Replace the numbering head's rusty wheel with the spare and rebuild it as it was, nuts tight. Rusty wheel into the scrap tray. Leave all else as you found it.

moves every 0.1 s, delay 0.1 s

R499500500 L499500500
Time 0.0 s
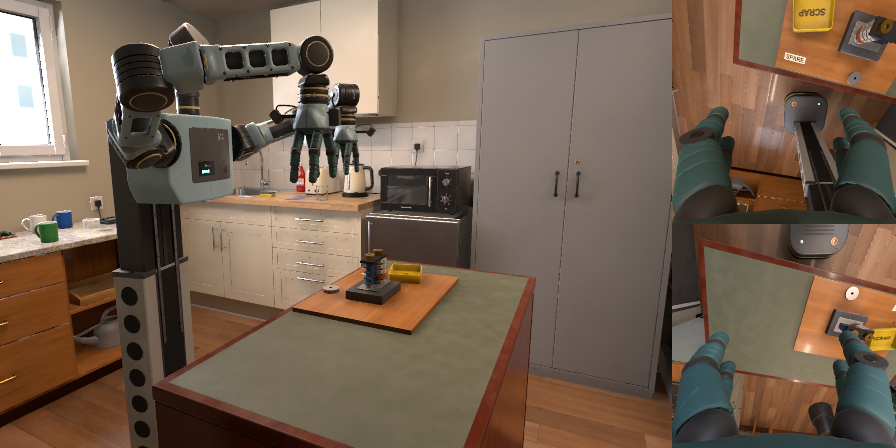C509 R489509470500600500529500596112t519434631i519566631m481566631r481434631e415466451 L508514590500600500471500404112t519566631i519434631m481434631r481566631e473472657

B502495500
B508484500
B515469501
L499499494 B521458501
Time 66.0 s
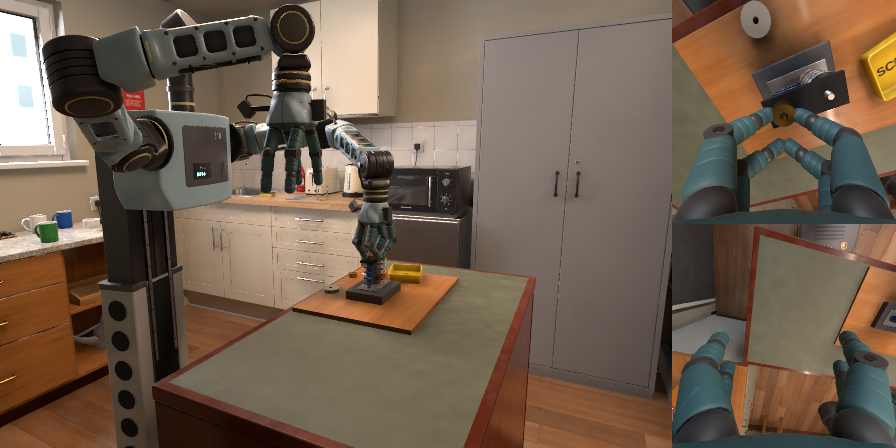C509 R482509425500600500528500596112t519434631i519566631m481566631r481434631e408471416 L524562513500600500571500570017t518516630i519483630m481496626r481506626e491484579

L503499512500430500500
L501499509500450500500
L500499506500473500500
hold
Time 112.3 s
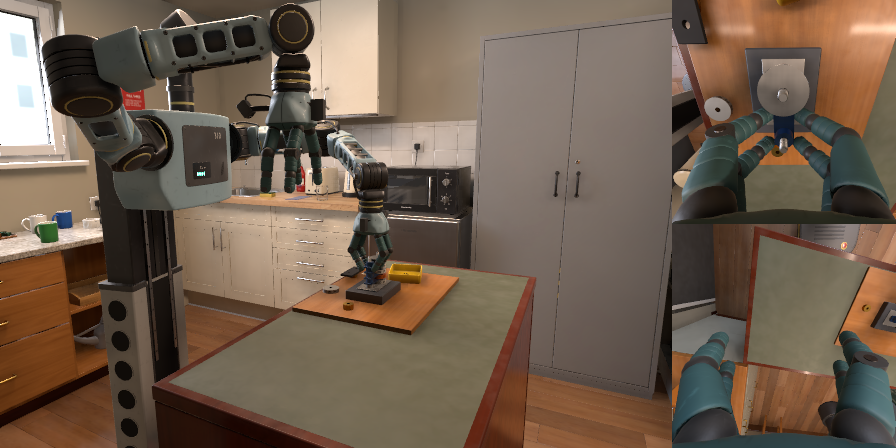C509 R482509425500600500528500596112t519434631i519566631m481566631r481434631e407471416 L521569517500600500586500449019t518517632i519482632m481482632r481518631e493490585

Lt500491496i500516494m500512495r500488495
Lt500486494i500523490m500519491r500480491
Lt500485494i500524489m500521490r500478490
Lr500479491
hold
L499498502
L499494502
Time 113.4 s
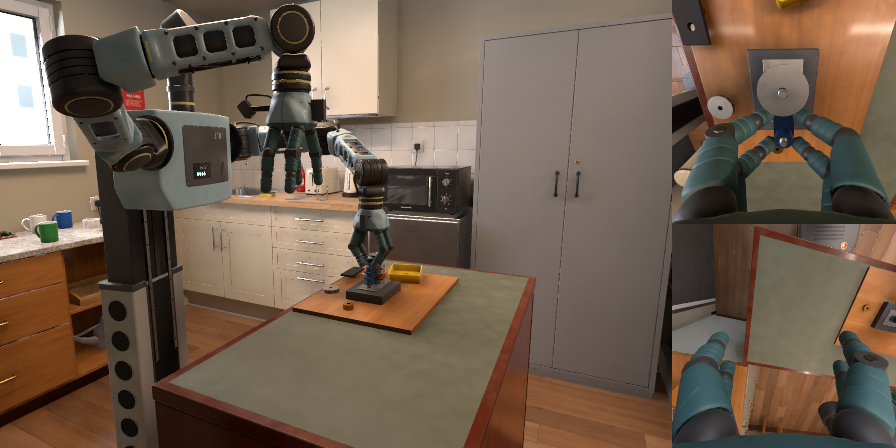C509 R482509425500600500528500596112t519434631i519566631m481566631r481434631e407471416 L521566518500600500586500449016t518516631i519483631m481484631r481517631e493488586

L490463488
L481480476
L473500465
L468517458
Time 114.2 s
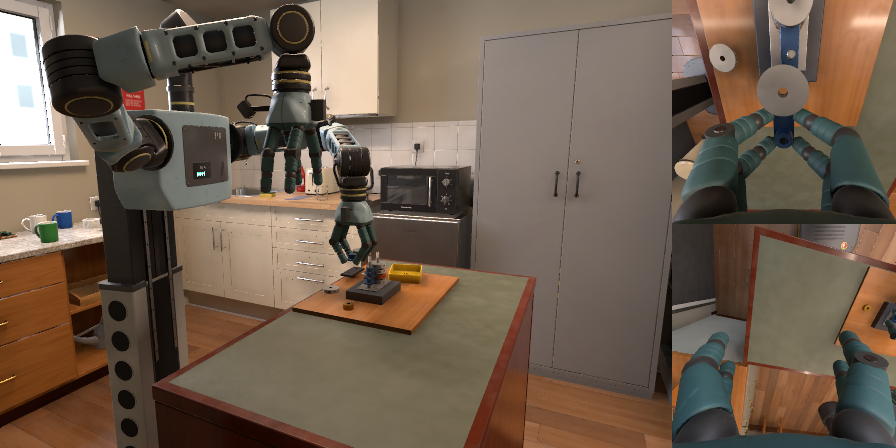C509 R482509425500600500528500596112t519434631i519566631m481566631r481434631e408471416 L507563498500600501586501449016t518516631i519483631m481484631r481517631e489490568

L483549480
L490548489
L495543496
L498531500
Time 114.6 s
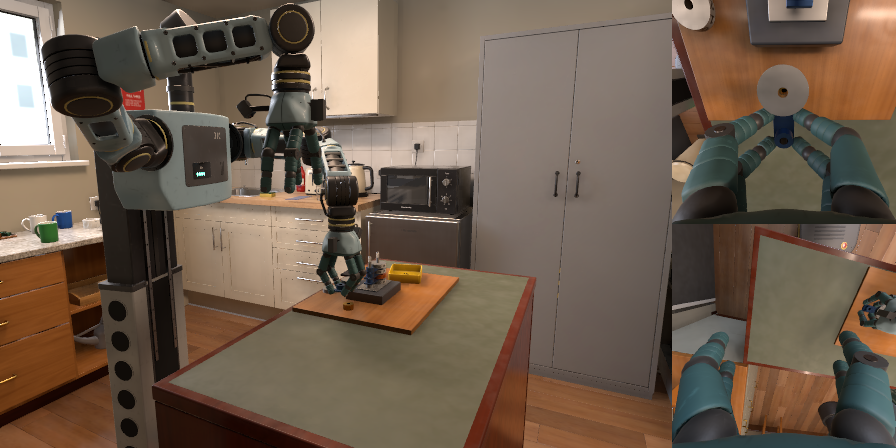C509 R482509425500600500528500596112t519434631i519566631m481566631r481434631e408471416 L502578490500600500586501449016t518516631i519483631m481484631r481517631e486497561

L499518502
L500508502
L499502502
hold
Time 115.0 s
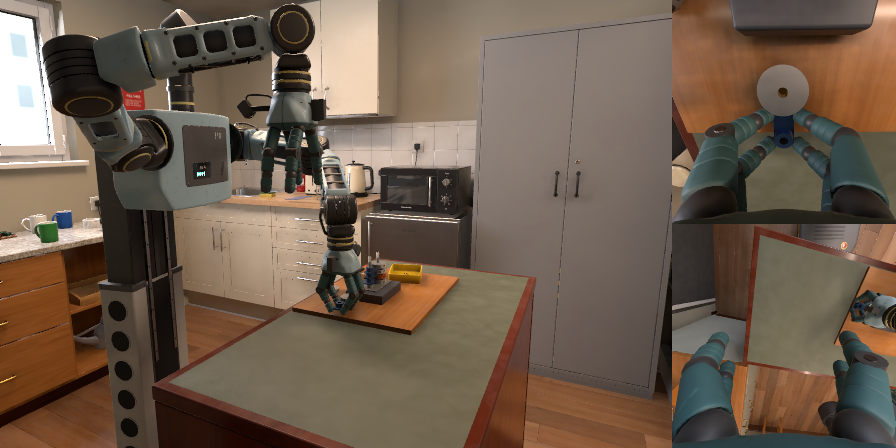C509 R482509425500600500528500596112t519434631i519566631m481566631r481434631e408471416 L501586490500600500586500449016t518516631i519483631m481484631r481517631e484502560

hold
Lt500493498i500512496m500511496r500490497
Lt500499500i500499500m500501500r500501500
Lt500502500i500498500m500498500r500502500
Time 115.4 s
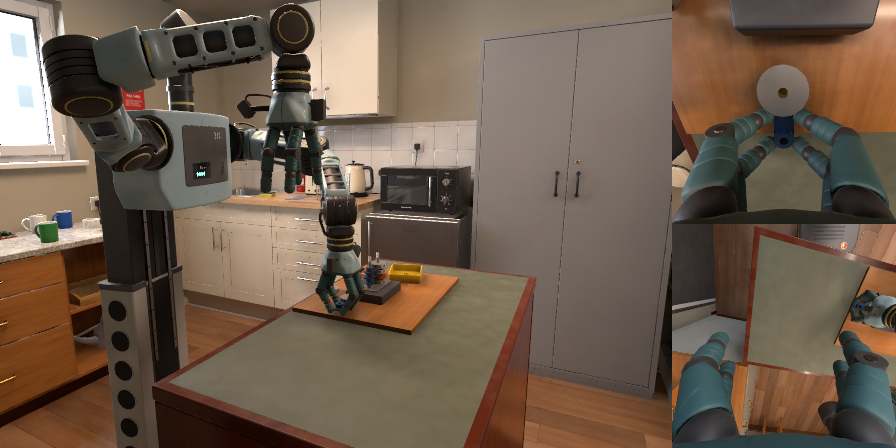C509 R482509425500600500528500596112t519434631i519566631m481566631r481434631e408471416 L501586490500600500586500449017t518516631i519483631m481484631r481517631e484502559

Lt500504500i500496500m500496500r500504500
Lt500511500i500490500m500489500r500510500
Lt500514500i500487500m500486500r500513500
Lt500510500i500490500m500489500r500509500
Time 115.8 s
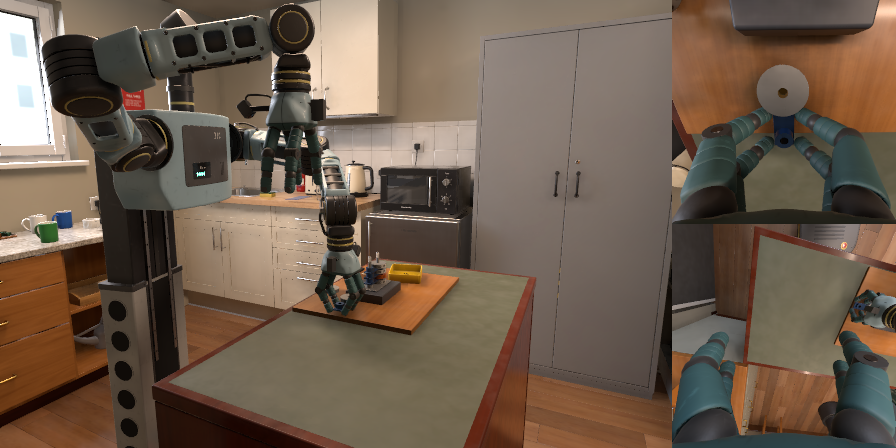C509 R482509425500600500528500596112t519434631i519566631m481566631r481434631e408471416 L501586490500600500586500449030t518523631i519477632m481478631r481523631e484502559

Lm500494500
hold
hold
L499496501
L499488501
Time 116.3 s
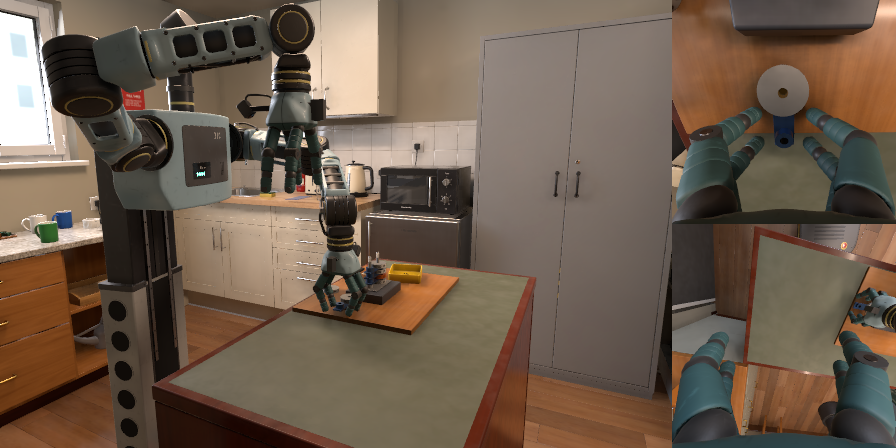C509 R482509425500600500528500596112t519434631i519566631m481566631r481434631e408471416 L501586490500600500586500449046t518531631i519469632m481469631r481530631e484502560

L499474502e504484503
L500458503e506475506
Re501499501 L505447509e508468513
L511442519
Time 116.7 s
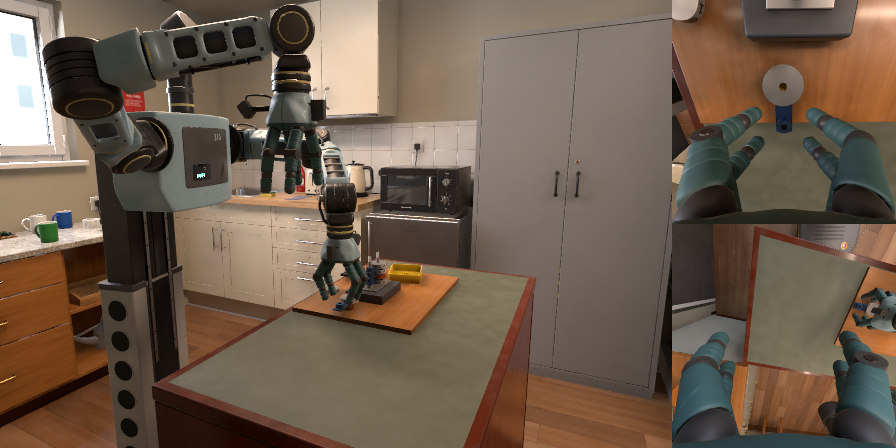C509 R482509425500600500528500596112t519434631i519566631m481566631r481434631e408471416 L502577490500600500586500449046t518531631i519469632m481469631r481530631e486498561

L521448532
L530460545
L535472553
L538481557
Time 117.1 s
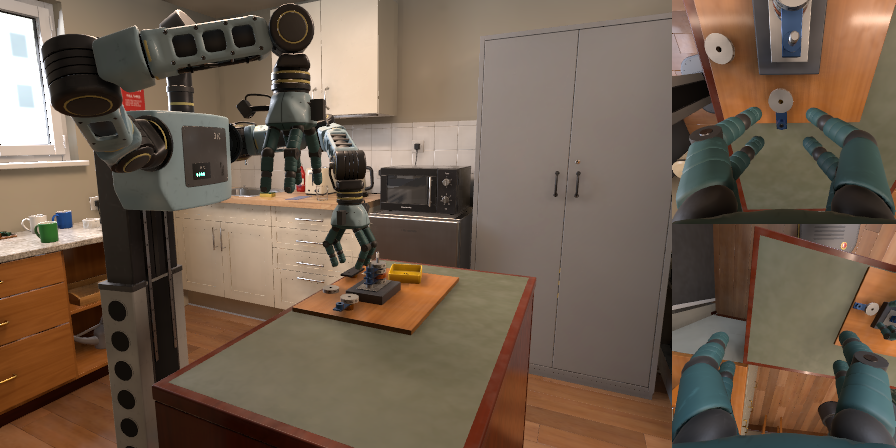C509 R482509425500600500528500596112t519434631i519566631m481566631r481434631e408470416 L509561501501600500586499449046t518531631i519469632m481469631r481530631e489487571

L533491550
L524501537
L514506522
L506506511
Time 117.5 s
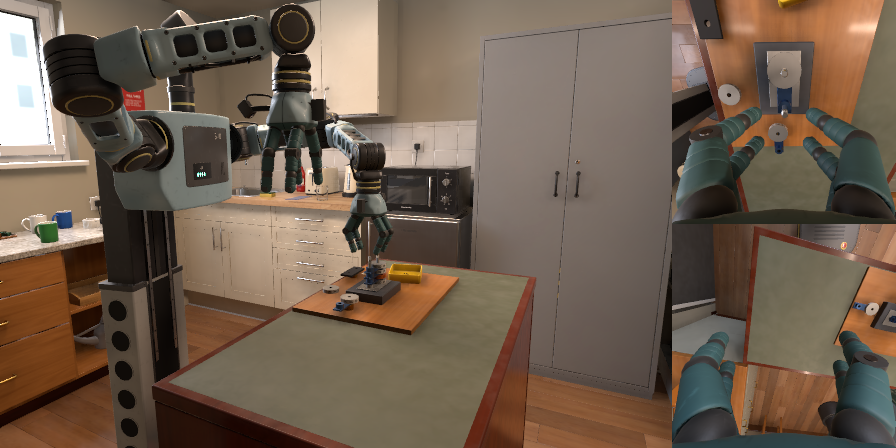C509 R482509425500600500528500596112t519434631i519566631m481566631r481434631e407471416 L520558516500600500586500449046t518531631i519469632m481469631r481530631e492485585

L502503505
hold
hold
hold
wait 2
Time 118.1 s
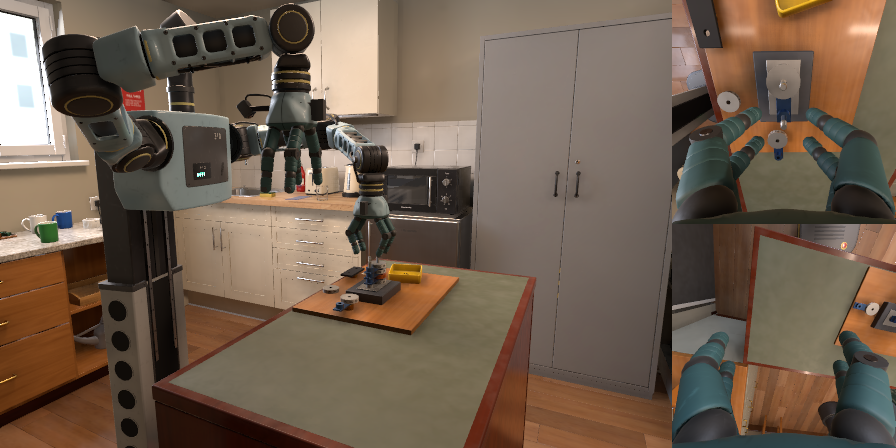C509 R482509425500600500528500596112t519434631i519566631m481566631r481434631e407471416 L521559518500600500586500449046t518531631i519469632m481469631r481530631e492485587

L499507501t500495500i500506500m500505500r500495500
L499516502
L499527502t500495500m500506500r500495500
L499531502t500495500i500506500m500506500r500495500
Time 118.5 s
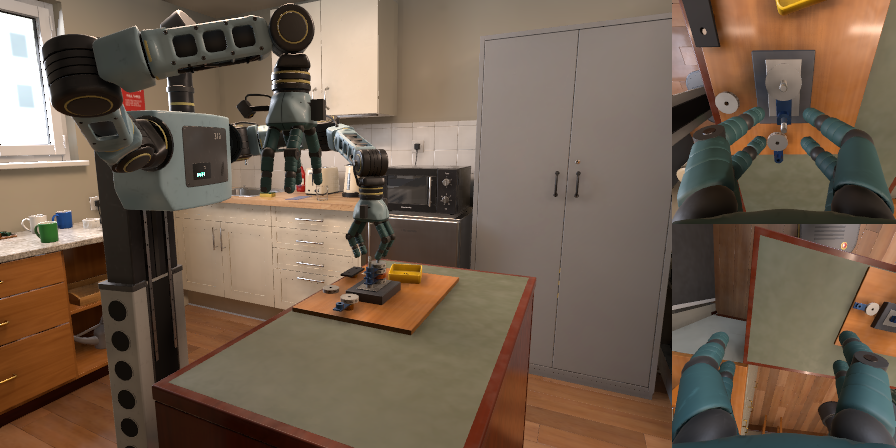C509 R482509425500600500528500596112t519434631i519566631m481566631r481434631e407471416 L521563518500600500586500449038t518527631i519473632m481473631r481527631e493486586

L499529502t500495500i500507500m500506500r500495500
L499522501t500495500m500506500r500495500
L499513501t500495500i500507500m500506500r500495500
Lt500495500i500507500m500506500r500495500
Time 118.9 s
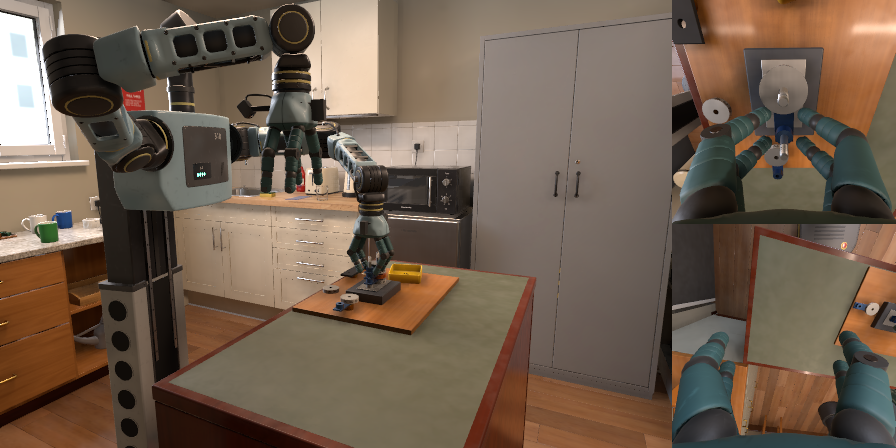C509 R482509425500600500528500596112t519434631i519566631m481566631r481434631e407471416 L521572518500600500586500449026t518521631i519480632m481479631r481522631e493491585

Lt500495500i500507500m500506500r500495500
Lt500495500i500501499m500506500r500495500
Lt500499499i500504498m500502499r500498499
Lt500494497i500512495m500510496r500490496
Lt500489495i500521492m500518492r500483493
Lt500486494i500524489m500522489r500478490
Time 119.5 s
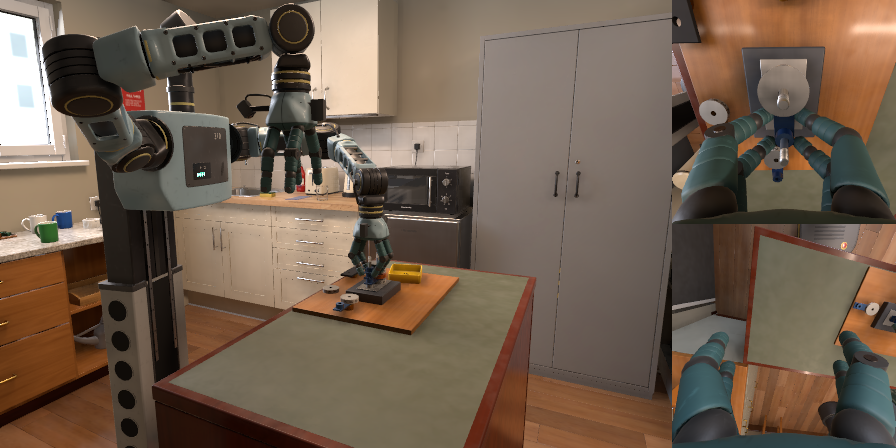C509 R482509425500600500528500596112t519434631i519566631m481566631r481434631e407471416 L521573518500600500586500449018t518517631i519483631m481484631r481518631e493492585

Li500523490m500521490r500479491
hold
Lm500520491
L499498501
L499494501
L499488501
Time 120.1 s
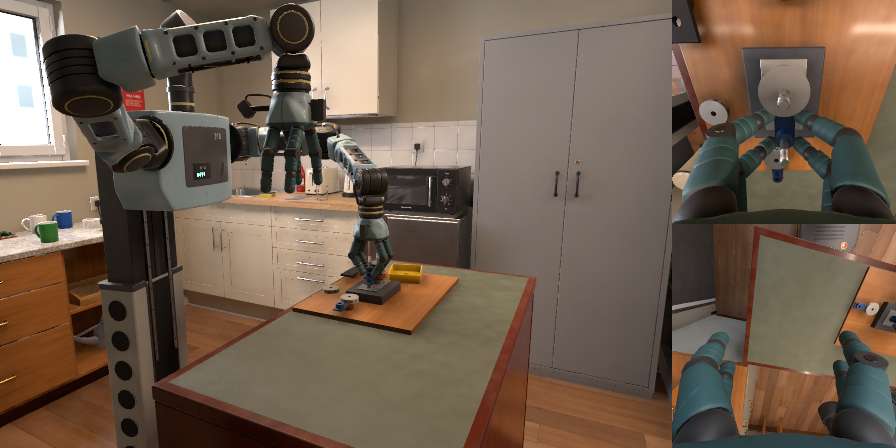C509 R482509425500600500528500596112t519434631i519566631m481566631r481434631e407471416 L521573518500600500586500449016t518517630i519484631m481485631r481517631e493492585

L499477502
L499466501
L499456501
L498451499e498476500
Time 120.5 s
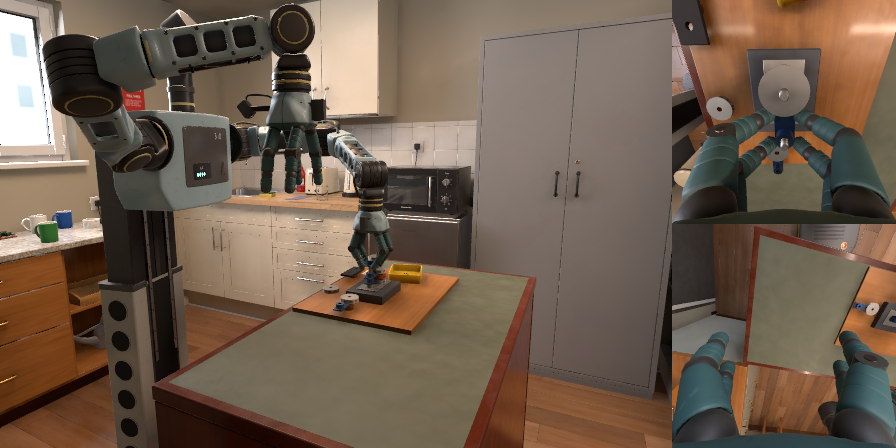C509 R482509425500600500528500596112t519434631i519566631m481566631r481434631e407471416 L521567518500600500586500449016t518517630i519484631m481485631r481517631e493489586

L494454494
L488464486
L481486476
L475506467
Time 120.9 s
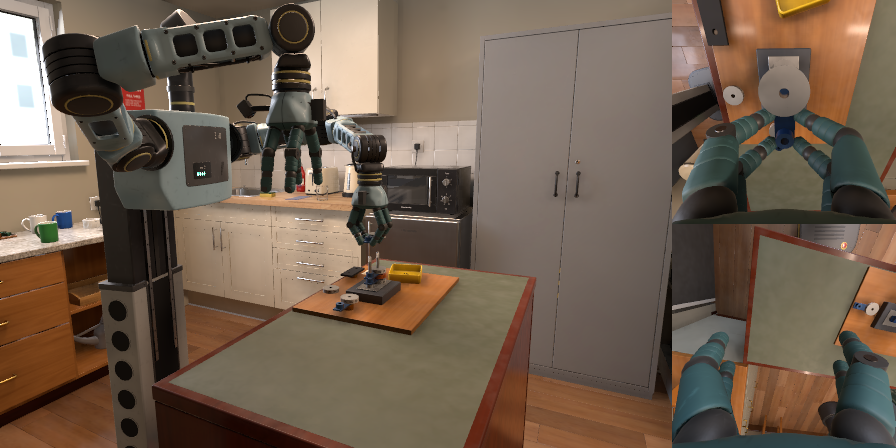C509 R482509425500600500528500596112t519434631i519566631m481566631r481434631e407470416 L519551515500600500586500449015t518516630i519485631m481485631r481517631e492481585

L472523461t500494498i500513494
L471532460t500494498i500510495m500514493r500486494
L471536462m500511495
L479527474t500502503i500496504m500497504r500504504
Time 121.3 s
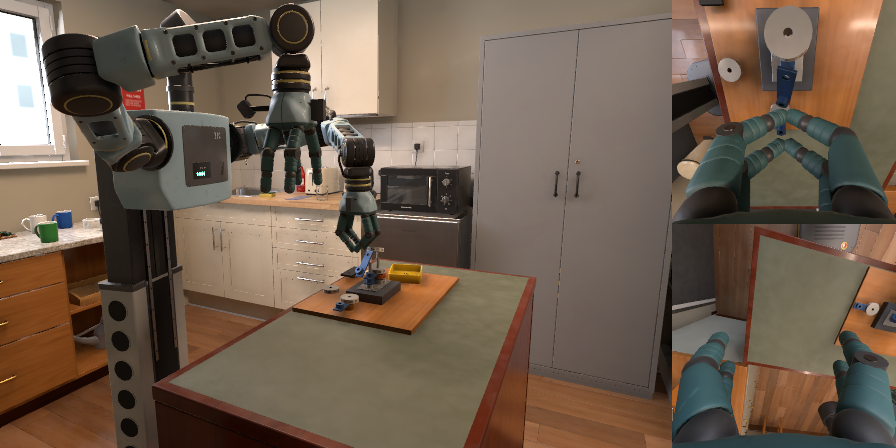C509 R482509425500600500528500596112t519434631i519566631m481566631r481434631e407470416 L510558502500600501586500449000t518509628i519497627m481495627r481507627e490486572

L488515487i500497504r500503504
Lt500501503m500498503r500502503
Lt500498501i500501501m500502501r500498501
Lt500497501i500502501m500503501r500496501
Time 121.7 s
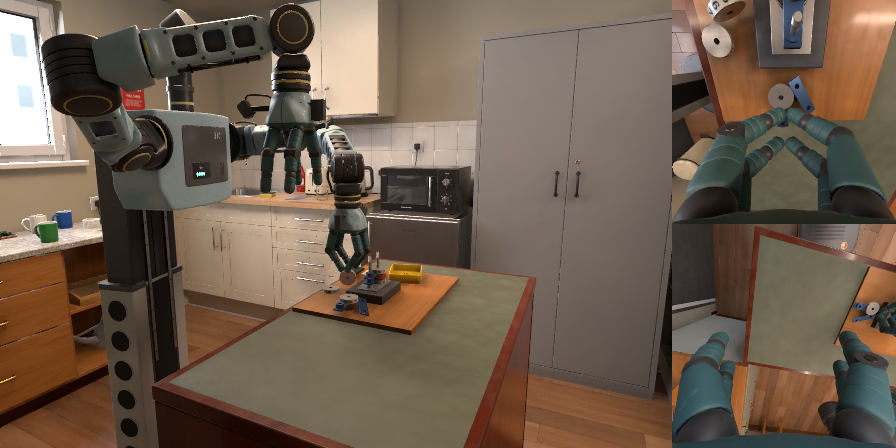C509 R482509425500600500528500596112t519434631i519566631m481566631r481434631e407470416 L506564496500600500586500449000t518510630i519494630m481493630r481510631e489488569

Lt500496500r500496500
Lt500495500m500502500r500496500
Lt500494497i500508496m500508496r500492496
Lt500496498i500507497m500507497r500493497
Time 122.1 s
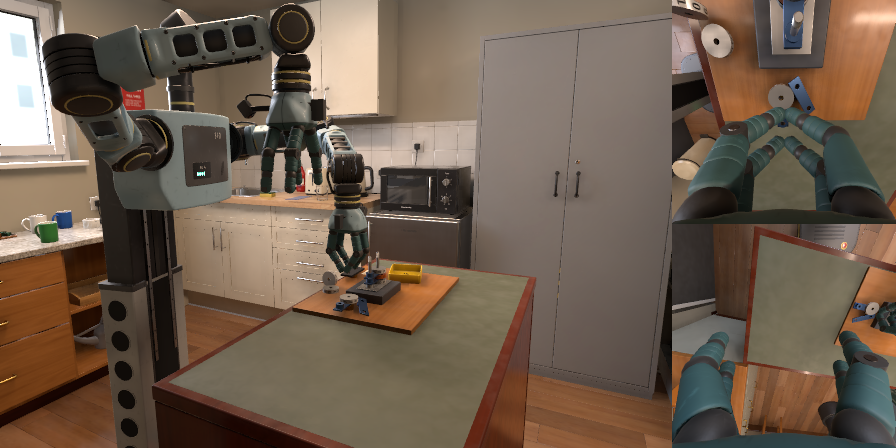C509 R482509425500600500528500596112t519434631i519566631m481566631r481434631e407470416 L506564496500600500586500449000t518507632i519494632m481494632r481507632e489488569

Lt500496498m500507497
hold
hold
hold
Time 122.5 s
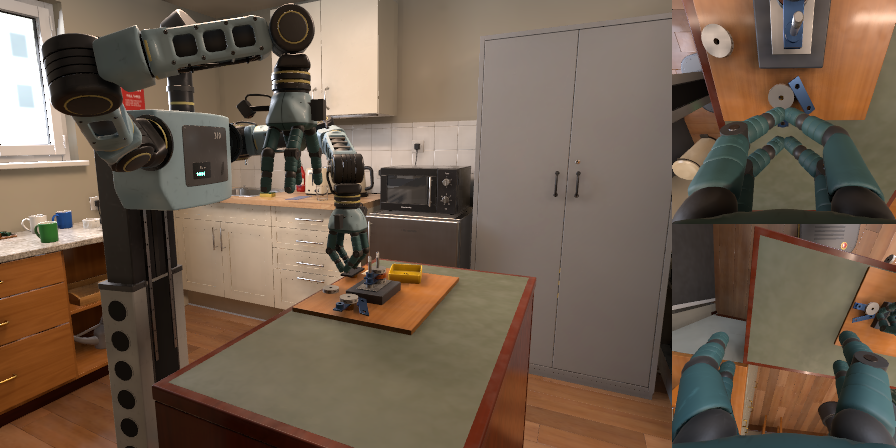C509 R482509425500600500528500596112t519434631i519566631m481566631r481434631e407470416 L506564496500600500586500449000t518507631i519495631m481495631r481507631e489488569

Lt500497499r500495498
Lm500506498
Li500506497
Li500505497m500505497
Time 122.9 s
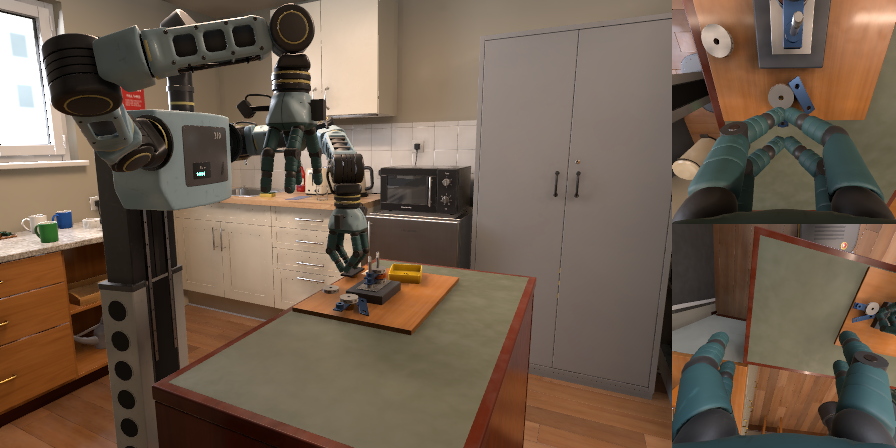C509 R482509425500600500528500596112t519434631i519566631m481566631r481434631e407470416 L506564496500600500586500449000t518507631i519495631m481495631r481507631e489488569

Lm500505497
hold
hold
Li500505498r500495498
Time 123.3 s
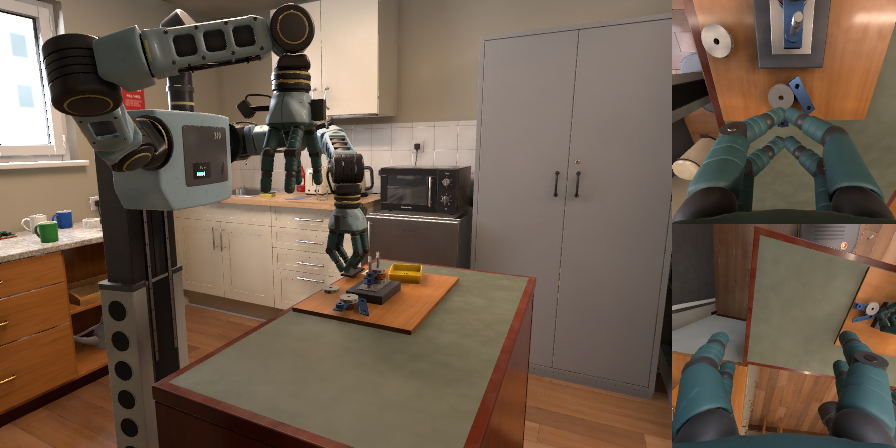C509 R482509425500600500528500596112t519434631i519566631m481566631r481434631e407470416 L506564496500600500586500449000t518507631i519495631m481494631r481507631e489488569

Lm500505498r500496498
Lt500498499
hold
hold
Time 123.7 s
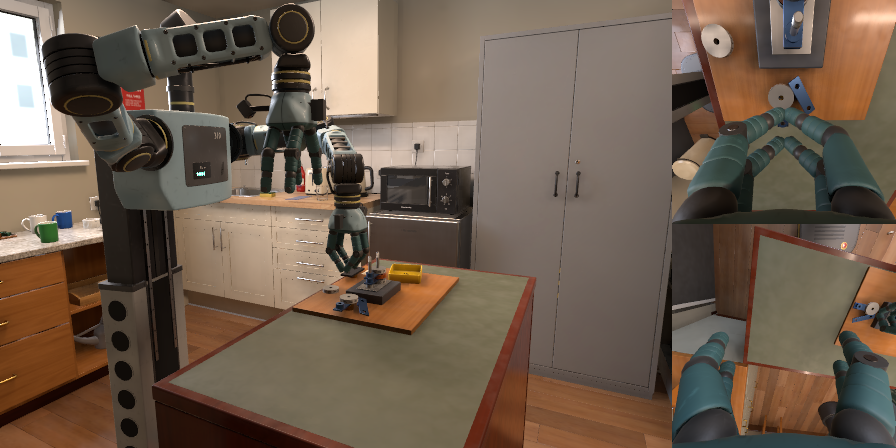C509 R482509425500600500528500596112t519434631i519566631m481566631r481434631e407470416 L506564496500600500586500449000t518507631i519494631m481494631r481507631e489488569

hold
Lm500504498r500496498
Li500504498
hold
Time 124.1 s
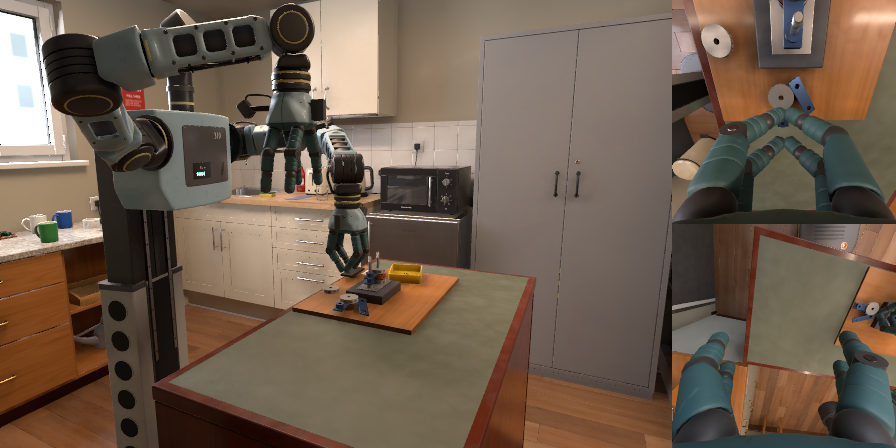C509 R482509425500600500528500596112t519434631i519566631m481566631r481434631e407470416 L506564496500600500586500449000t518507631i519495631m481494631r481507631e489488569

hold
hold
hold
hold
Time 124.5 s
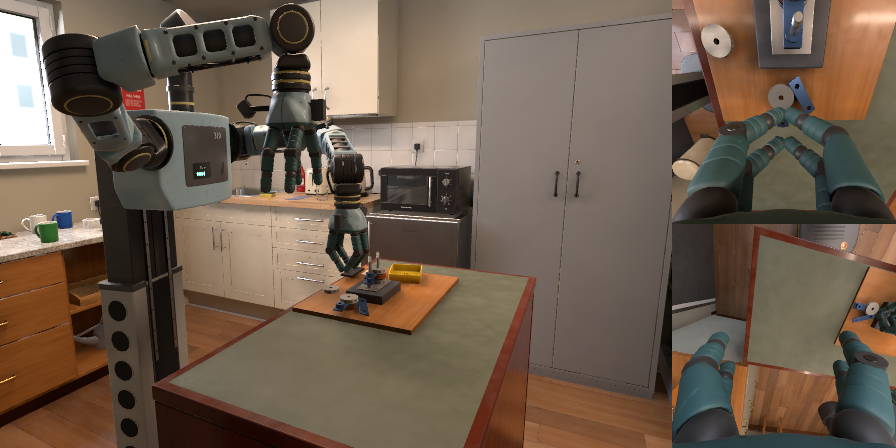C509 R482509425500600500528500596112t519434631i519566631m481566631r481434631e407470416 L506564496500600500586500449000t518507631i519494631m481494631r481507631e489488569

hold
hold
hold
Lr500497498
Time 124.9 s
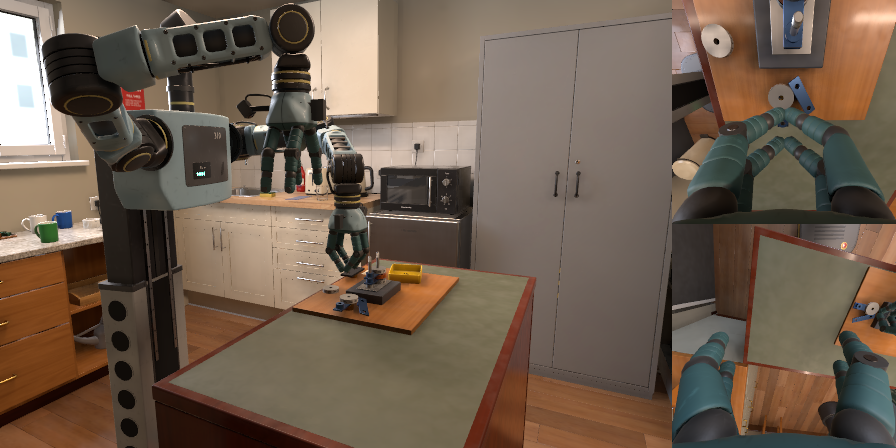C509 R482509425500600500528500596112t519434631i519566631m481566631r481434631e407470416 L506564496500600500586500449000t518507631i519494631m481494631r481507631e489488569

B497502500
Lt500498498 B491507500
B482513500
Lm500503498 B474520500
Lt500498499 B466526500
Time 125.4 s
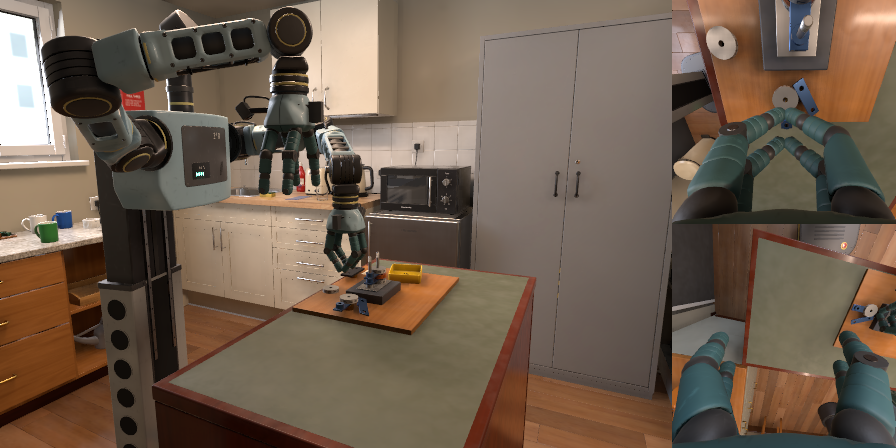C509 R480510428500600501528499596112t519434631i519566631m481566631r481434631e405470420 L504564499500600501586500449000t518508630i519495631m481495631r481508630e486488572

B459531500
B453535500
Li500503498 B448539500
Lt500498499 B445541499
